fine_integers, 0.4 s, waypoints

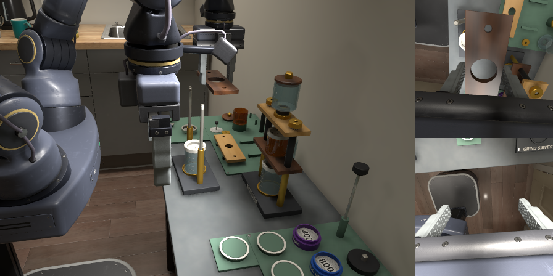R 303 -322 272, 0 0 -100, 0 -100 0, 110. L 472 6 271, 0 0 -100, 100 5 0, 57. Base. Camera 276 -711 503, 22 86 -47, 97 -22 4
30292,-32151,27177,31416,1,-32,11000,47205,575,27147,21688,22712,-11,5679,0,0,0

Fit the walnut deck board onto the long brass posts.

30287,-32144,27175,31407,2,-18,11000,42432,300,25388,21689,22717,-8,4731,13,-11,4
